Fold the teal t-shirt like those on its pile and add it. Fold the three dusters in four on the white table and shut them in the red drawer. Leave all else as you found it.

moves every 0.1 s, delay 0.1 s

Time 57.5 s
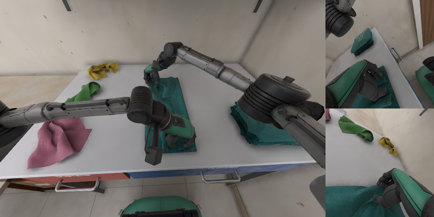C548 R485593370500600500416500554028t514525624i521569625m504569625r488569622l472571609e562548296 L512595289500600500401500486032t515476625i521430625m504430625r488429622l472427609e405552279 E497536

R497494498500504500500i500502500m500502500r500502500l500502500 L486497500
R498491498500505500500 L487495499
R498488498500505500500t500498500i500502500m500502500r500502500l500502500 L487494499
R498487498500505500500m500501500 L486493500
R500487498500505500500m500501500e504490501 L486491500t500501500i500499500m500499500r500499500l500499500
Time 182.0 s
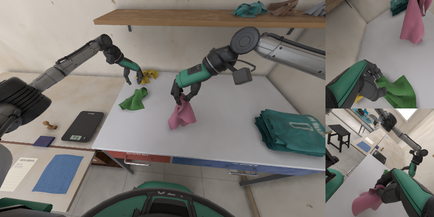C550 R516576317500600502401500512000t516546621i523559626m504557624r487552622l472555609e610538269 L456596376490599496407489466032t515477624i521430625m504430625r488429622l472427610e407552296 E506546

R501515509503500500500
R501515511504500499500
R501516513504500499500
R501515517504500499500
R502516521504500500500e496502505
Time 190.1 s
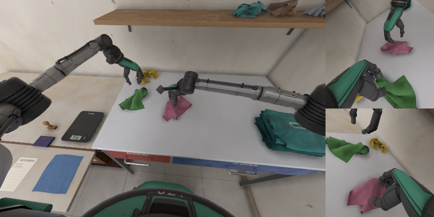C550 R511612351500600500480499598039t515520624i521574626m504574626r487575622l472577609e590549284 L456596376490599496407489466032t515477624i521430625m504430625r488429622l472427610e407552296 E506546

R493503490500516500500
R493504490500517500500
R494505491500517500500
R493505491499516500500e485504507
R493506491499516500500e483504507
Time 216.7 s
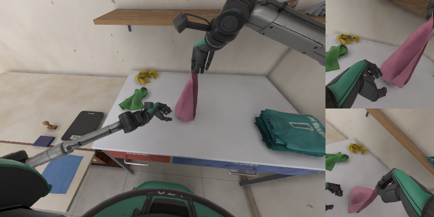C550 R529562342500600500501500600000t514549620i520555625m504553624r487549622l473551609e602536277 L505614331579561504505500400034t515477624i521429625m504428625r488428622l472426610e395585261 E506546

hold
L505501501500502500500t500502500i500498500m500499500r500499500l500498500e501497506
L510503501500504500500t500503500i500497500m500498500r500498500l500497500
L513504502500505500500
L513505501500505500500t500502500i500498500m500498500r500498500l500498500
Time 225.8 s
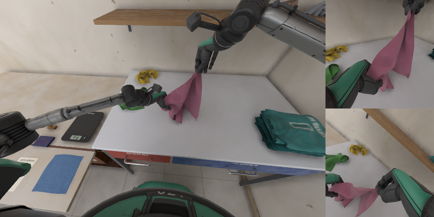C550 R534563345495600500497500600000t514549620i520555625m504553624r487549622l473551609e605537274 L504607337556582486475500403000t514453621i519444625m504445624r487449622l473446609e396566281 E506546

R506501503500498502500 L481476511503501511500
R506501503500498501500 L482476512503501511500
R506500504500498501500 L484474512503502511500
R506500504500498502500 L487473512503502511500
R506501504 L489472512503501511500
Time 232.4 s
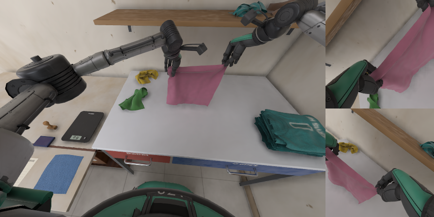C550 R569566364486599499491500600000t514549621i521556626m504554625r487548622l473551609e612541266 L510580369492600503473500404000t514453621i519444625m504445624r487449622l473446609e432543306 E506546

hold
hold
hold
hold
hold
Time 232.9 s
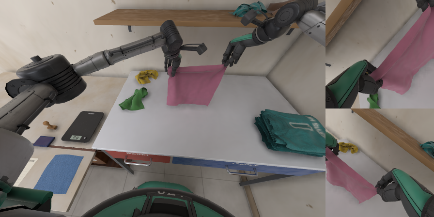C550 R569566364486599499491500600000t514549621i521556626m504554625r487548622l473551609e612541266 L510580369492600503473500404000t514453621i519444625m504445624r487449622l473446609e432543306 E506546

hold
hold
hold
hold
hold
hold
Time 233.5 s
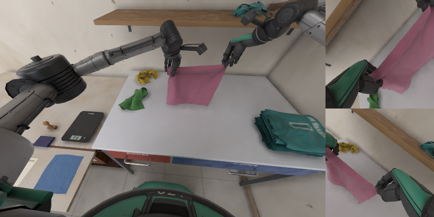C550 R569566364486599499491500600000t514549621i521556626m504554625r487548622l473551609e612541266 L510580369492600503473500404000t514453621i519444625m504445624r487449622l473446609e432543306 E506546

hold
hold
hold
R499506494 L500505494
R498513487500501499500 L499512488
R498518479 L498517480499500499500
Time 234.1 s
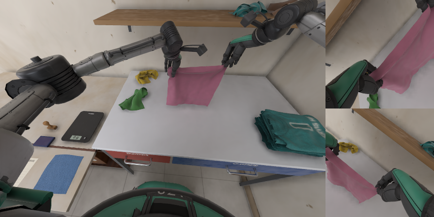C550 R569567363486599499491500600000t514549621i521556626m504554625r487548622l473551609e612541265 L510582368492600503473500404000t514453621i519444625m504445624r487449622l473446609e432544306 E506546

R498519475500500498500 L497518475
R497521471 L497520470
R496523468500500498500 L496523468500499499500e485510495
R497526465 L496527466e484511494
R497529464500500498500 L496529464499500499500
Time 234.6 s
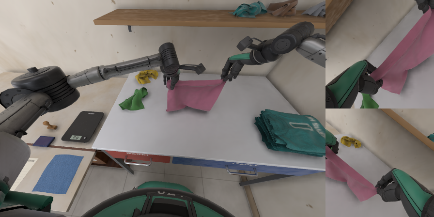C550 R567578349489599499492500600000t514549621i521556626m504554625r487548622l473551609e618544255 L509592354494600502474501403000t514453621i519444625m504445624r487449622l473446609e425549304 E506546

R496532463 L497532462499500499500
R496533463500499498500 L497532463499500499500
R496534462500500498500 L497535464499500499500
R496535463500500497500 L496535467499500498500
R496536464499500497500 L497535471e492515492
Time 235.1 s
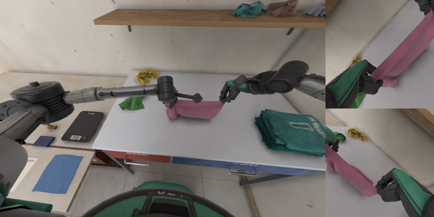C550 R566594330493600500492499600000t514549621i521556626m504554625r487548622l473551609e624545240 L507608336496600501474500403000t514453621i519444625m504445624r487449622l473446609e419557300 E506546

R496535465 L497532477499500499500
R497535466499500498500 L498529483499500499500
R497534467500500498500 L499526487
R497531470500500498500 L499520489500500499500
R497529472500500498500 L499515490500500498500
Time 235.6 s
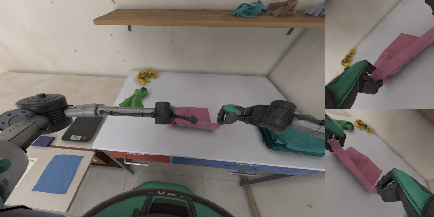C550 R564611313497600500492500600000t514549621i521556626m504554625r487548622l473551609e626544229 L506623326498600500474500403000t514453621i519444625m504445624r487449622l473446609e416565296 E506546

R497526475500500498500 L498510490
R497522479 L498508489
R499517484500500499500 L499505490500500499500
R500514488 L499505492
R500508494500500499500
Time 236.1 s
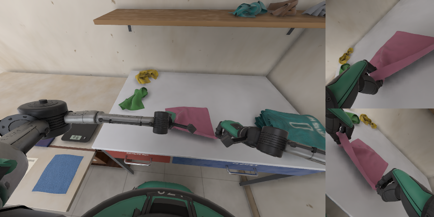C550 R563623303499600500492500600000t514549621i521556626m504554625r487548622l473551609e626544225 L506628321500600500474500403000t514453621i519444625m504445624r487449622l473446609e415568294 E506546

hold
R500500500
hold
hold
R500484507 L497489493e497494502
R501468517500501500500 L494480489500499500500e493491502
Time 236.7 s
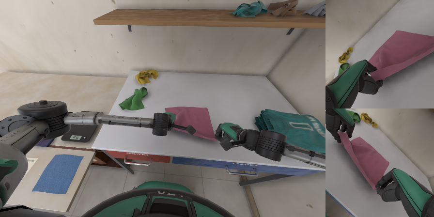C550 R563624302500600500492500600000t514549621i521556626m504554625r487548622l473551609e626545225 L506628320500600500474500403000t514453621i519444625m504445624r487449622l473446609e414568293 E506546

R501460530500502500500 L494477497500498500500e495490502
R502465540500502500500 L498482511e500491503
R503475550500502499500e495508534 L502488524500498500500
R504486555500502500500 L503494530499498500500
R504498557500502500500 L503500532499498500500
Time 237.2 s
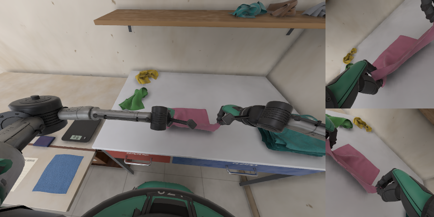C550 R564609317500600500494500600000t514549621i521556626m504554625r487548622l473550609e625546233 L505620322500600500476501403000t514453621i519444625m504445624r487449622l473446609e413564295 E506546

R504510556500502500500 L503505531500498500500
R504521553 L503510528
R504530549501502500500 L502514526501498500500
R503537543501502500500 L502516523
R503539538501502499500e480517527 L502517519500498500500e509503503
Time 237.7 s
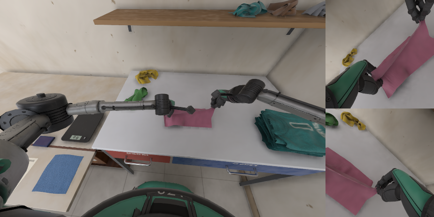C550 R566615344500600499497501600000t514549621i521556626m504554625r487548622l473550609e618554252 L506623337500600500479500402000t514453621i519444625m504445624r487449622l473446609e417565297 E506546

R502536529501502499500e482514522 L501516515500498500500
R502529521 L501513510
R501517510501502500500 L500507505501499500500
R501507503501501500500
R501501499
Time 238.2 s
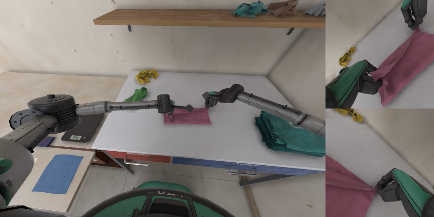C550 R566630358500600499500501600000t514549621i521556626m504554625r487548622l473550609e610561262 L506630344500600500482500402000t514453621i519444625m504445624r487449622l473446609e421566297 E506546

L500500499
hold
hold
hold
Rt504518491i499483493m500493497r500501500l500501500 Lt504482491i501515494m500505498
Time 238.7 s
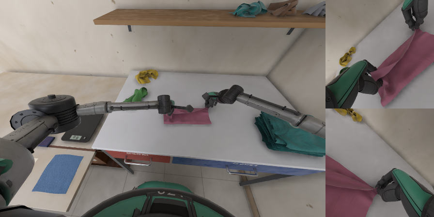C550 R566631358500600500500500600000t514549621i521556626m504554625r487548622l473550609e610561262 L507630344500600500482500402000t514453621i519444625m504445624r487449622l473446609e421566297 E506546

R501500501t503506497i499490496m500497498r500505500l500504500 Lt503493497i501508497m500501500r500497500l499497500
Rt501492502i499499499m500502500r500507500l500508500 L500499500t501507502i501500499m500497501r500493500l500495500
Rt501487503i499502499m500504500r500507500l500506500 Lt500512503i501498500m500496501r500493500l499493500
Rt501486503r500506500l500506500 Lt500513503i501498500m500496501r500495500l500495500
Rt501489502 Lt500509502m500498501
R499499500t500493501i500505500m500504500r500505500l500506500 L500499501t500507501i500495501m500495501r500495500l500495500
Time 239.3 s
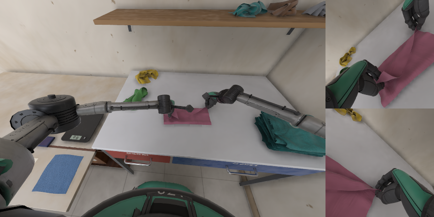C550 R567631358500600500500500600004t515538624i521557625m504558625r487556621l473558609e609561262 L507630344500600500482500402007t515463624i521442625m504441625r487442622l472440609e421566297 E506546

R499499501t500497500i500504500r500504500 Lt500504500i500496500m500496500l500495500
R499499503t500497500i500505500m500505500r500506500l500506500 L500499502t500504500i500495500m500495500r500495500l500495500
R500500504t500497500i500504500m500504500r500505500l500504500 L501500503t500505500i500494500m500495500r500494500l500494500
R500500505t500496500i500505500m500505500r500505500l500504500 L501499504t500503500i500496500r500496500l500496500
R500500505t500495500i500505500m500505500r500505500l500505500 L501499504t500507500i500493500m500493500r500493500l500493500
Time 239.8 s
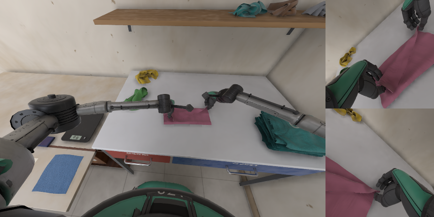C550 R567630359500600500500500600018t515530624i521563625m504563625r487564621l473566609e609561263 L507630345500600500482500402021t515471625i521435625m504435625r487435622l472433609e421566297 E506546

R500499506i500504500m500504500 L500499505t500504500i500497500m500497500r500497500l500497500
R500499506t500494500i500506500m500506500r500506500l500506500 L500500506t500508500i500492500m500493500r500492500l500492500
R501500507r500504500 L501500507t500503500i500497500m500498500r500497500l500497500
R500500509m500503500 L501500507t500507500i500493500m500493500r500493500l500493500
R500500512 L501499507t500503500i500498500m500497500r500498500l501498500
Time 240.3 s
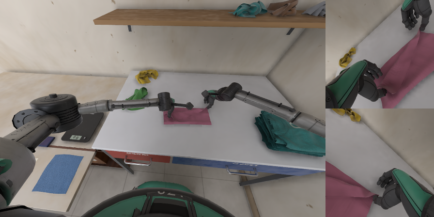C550 R567631362500600500500500600033t515523624i521571625m504571625r487572621l473573609e607561265 L507630348500600500482500402037t515479625i521427625m504427625r487426622l472424609e422566298 E506546

R500500513 L501499508t501508500i500493500m500492500r500493500l501493500
R501496511 L502499508t501503500i500498500m500497500r500497500l500498500
R502489509 L502500509t500507500i500493500m500493500r500493500l500495500
R502482507 L502500511t500510500i500490500m500490500r500490500l500493500
R502477504 L502500515
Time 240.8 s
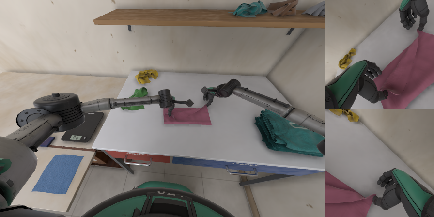C550 R567629367500600500500500600035t515522624i521572625m504572625r487572621l473574609e604561268 L508630352500600500482500402051t515486625i521420626m504420626r487419622l472418610e424566298 E506546

R503475502500499500500 L503500521
R504476500500497500500 L503500527l500497499e514495505
R504479498500495500500 L504500528e515495506
R505480496500495500500e509489495 L504499527e515496505
R506481494500494500500 L504497521e513497504
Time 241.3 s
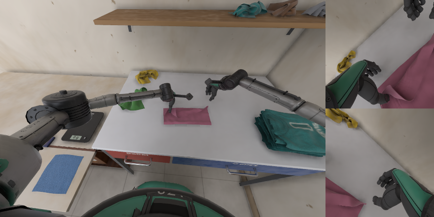C550 R569618369500600500497500600035t515522624i521572625m504572625r487572621l473574609e607557268 L509630363500600500482500402070t515495625i521411625m504411626r487411622l472410609e430564300 E506546

R507480493500494500500 L503489517500502499500
R507481491500494500500 L504482512500503499500
R508482490500495500500 L504477508501504500500
R509482488500495500500 L505476504501506500500
R510482487500495500500 L504478501500510500500
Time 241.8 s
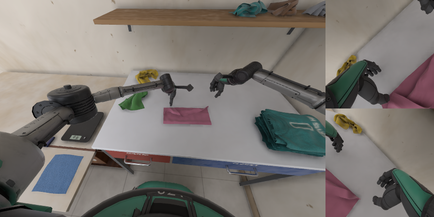C550 R572608365500600500487500599035t515522624i521572625m504572625r487572621l473574609e611553264 L511624371500600500479500402070t515495625i521411625m504411626r487411622l472409609e434561302 E506546

R511483485500494500500 L504480498500514500500
R512483483499494500500 L504480496500515500500
R512484481499494500500 L506481494500515500500
R513484480500495500500 L506482492500515500500
R514486478500495500500 L507483489500515500500e492490501
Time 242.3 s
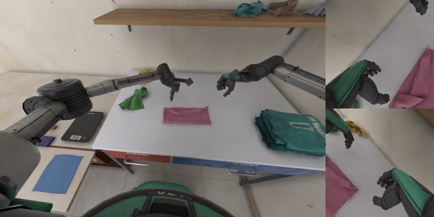C550 R578600357500600500477500597035t515522624i521572625m504572625r487572621l473574609e617549256 L514614370500600500458500409070t515495625i521411625m504411626r487411622l472409609e431557303 E506546

R515486476500495500500 L507482487500515499500
R515486474499494500500 L507483484500515500500
R516487472499494500500 L507483481500515500500
R513489477499495500500 L506487483500512500500
R507495487 L503493490
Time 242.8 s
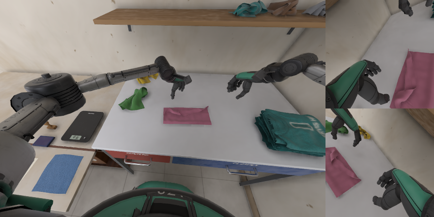C550 R585593345500600500468500595035t515522624i521572625m504572625r487572621l473574609e623544243 L517605363500600500436500423070t515495625i521411625m504411626r487411622l472409609e427553304 E506546

hold
hold
hold
hold
hold
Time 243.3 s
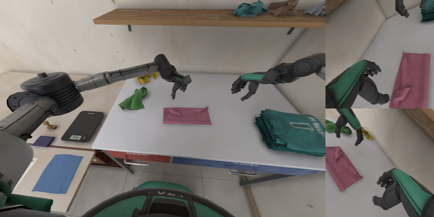C550 R587592342500600500466501594035t515522624i521572625m504572625r487572621l473574609e624543240 L518604361500600500432500427070t515495625i521411625m504411626r487411622l472409609e427553303 E506546

R500499500
hold
hold
R482509504503499502500t500498500i500501500m500502500r500502500l500502500 L503506490502500498500t500498500i499501500m500501500r500501500l500501500
R464519507506498503500t500497500i500502500r500503500l500503500 L506511480504499496500t500493500i499503500m500502500r500502500l500502501
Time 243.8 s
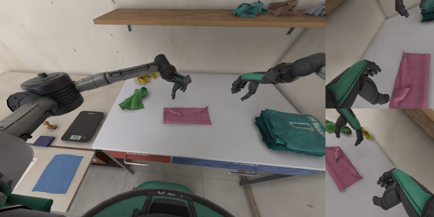C550 R587592342500600500466500594035t515522624i521572625m504572625r487572621l473574609e624543240 L518604361500600500432500427070t515495625i521411625m504411626r487411622l472409609e427553303 E506546

R453525508507496503500i500503500m500503500r500503500l500503500 L507516475505498495500t500499500i500501500m500501500
R455524508507496503500t500498500e494510514 L506514478506497495500t500494500i500504500m500502500r500503500l500501500
R460524508507497503500t500497500i500503500m500503500r500502500l500503500 L505515480506498495500t500501500i500501500m500502500r500502500l500500499
R465524508507497503500r500502500 L505516482506498495500t500497500i500501500m500501500r500502500l500501500
R469525506507497503500t501497500i500503500m500503500r500503500l500503500 L505517484505498495500t500492500i500504500m500503500
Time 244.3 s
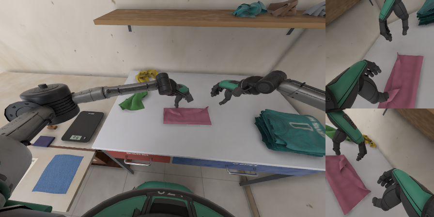C550 R566604347495599511462488591043t514518624i521576625m504576625r487576621l473579609e621549246 L521611350508599510435513425062t515491625i521415625m504413626r487414622l473412609e422559300 E506546

R473524506507497503500 L505516487505498495500t500501500i501500500m500500499r500502500l500502500
R478524506507497503500t500497500i500503500m500503500r500503500l500503500 L503515489506498495500t500497500i500503500m500502500r500502500
R482524506507496503500l500502500 L502516491506498495500t500502500m500503500r500503500l500502500e496516491
R488524505508496503500t500496500i500503500m500503500r500504500l500503500 L501517493506498495500t500497500m500501500e497515491
R493524505507497503500 L501517496505498495500t500493499i500503500m500501500l500501500
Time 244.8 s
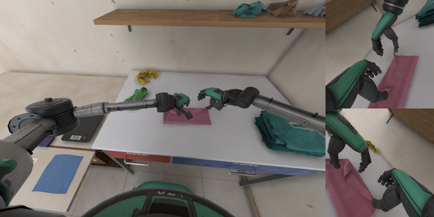C550 R553616351488597522457475587050t515514624i521580625m504580625r487580621l473582609e618556251 L524620345516597520439526425056t515487625i521418626m504416625r487417622l473415609e419568296 E506546

R498526505504498502500r500502500 L501519499t500501500i500501500m500502500
R500527505502499501500 L500520502501499499500i500499500
R501524505 L500518503i500499500
R501519505 L500514505
R501510507 L501508507
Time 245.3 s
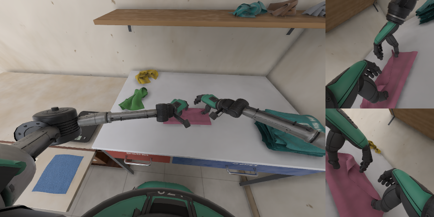C550 R552628353485595527455469584054t515512624i521581625m504582625r487582621l473584609e614563252 L524629345519595524441531425055t515488625i521418626m504418625r487418622l473415609e420574292 E506546

R501504509 L501503510
R502500512 L501500514
R503500513 L501499517
R504499514 L501499519
R506500515 L500500519
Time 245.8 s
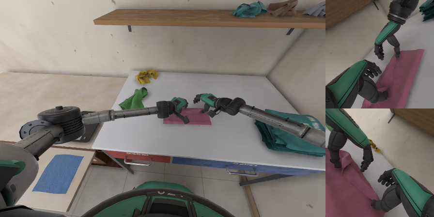C550 R553631359486595527455469584054t515512624i521581625m504582625r487582621l473584609e612564256 L524630351519595524441531425055t515488625i521418626m504418625r487418622l473415609e422574293 E506546

R508500515 L498500519e505493506
R511499515e497489513 L496499519e504492506
R513499514 L494499519e502493505
R514499514 L491499519e500494504
R513500514 L486500518e496494502
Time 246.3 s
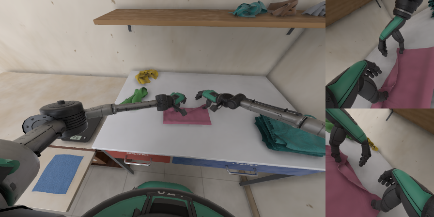C550 R558630366485595527455469584054t515512624i521581625m504582625r487582621l473584609e610559262 L523630361519595524441531425055t515488625i521418626m504418625r487418622l473415609e425571296 E506546

R510499514 L482499517e492493501
R508499513 L479500515e490492500
R507500510 L478499513e489492500
R507495507 L480495511e488490500
R506489504 L483489510
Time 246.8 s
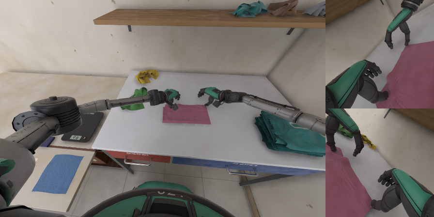C550 R563630372485595527455469584054t515512624i521581625m504582625r487582621l473584609e607559266 L513630369519595524441531425055t515488625i521418626m504418625r487418622l473415609e421568297 E506546

R507483503 L488483507
R507479501 L490480506t500502500i500498500m500498500r500499500l500499500
R508477499497501499500 L496480502498504503500
R510477496494503497500 L500480499495507505500t500503500i500497500m500497500r500497500l500498500
R512478491492503496500 L504479497494508506500l500498500
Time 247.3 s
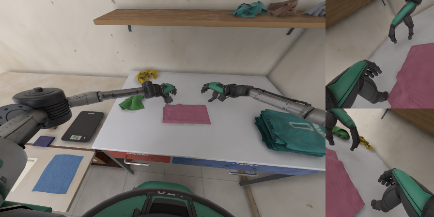C550 R566621373487596525456471585054t515512624i521581625m504582625r487582621l473584609e609556265 L509622372518596522438528427058t515489625i521417626m504417625r487417622l473414609e417561298 E506546

R515478487491503496500e510478494 L505480494494508507500t500503500i500497500m500497500r500497500l500497500
R517477482491502496500 L508481491494509507500e509471509
R518475478492502496500 L511480487494509507500t500503500i500497500m500497500r500497500l500498500
R520475473492502496500 L514480484493509507500
R523474470491503496500 L517480481493508507500t500503500i500497500m500497500r500497500l500498499
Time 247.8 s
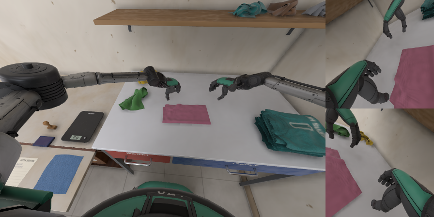C550 R575610364495599512458487590054t515512624i521581625m504582625r487582621l473584609e615546261 L512612367509599510426513434065t515493625i521413626m504413625r487413622l472410609e421546303 E506546

R525473467491503496500 L521479478493508506500
R524474466492502497500 L522481477494508506500
R516483476495501498500 L516487484496506504500
hold
hold
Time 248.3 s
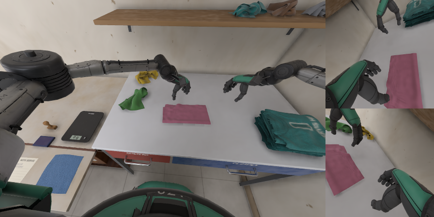C550 R585599350500600501462499592054t515512624i521581625m504582625r487582621l473584609e621540249 L520604358500600500418500443070t515495625i521411626m504411625r487410622l473412610e427540306 E506546

hold
hold
R500499499 L500500499
R501499499 L501500498500501500500t500501500
R505497497 L506505493500506500500t500497500i500502500m500501500
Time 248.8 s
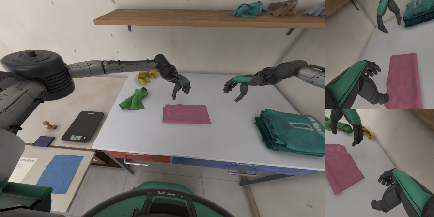C550 R585599350500600500461500592054t515512624i521581625m504582625r487582621l473584609e621540248 L520604358500600500418500443070t515495625i521411626m504411625r487410622l473412610e427540305 E506546

R509495495500501500500 L511511489500511499500t500499500i500501500r500501500l499497499
R512493493 L513515485500515499500t500497500i500501500
R512493492500501500500 L513515485501516499500t500501500
R512493492500501500500 L512514486501516499500e508510501
R511493492500502500500 L511515487500516499500l500498499
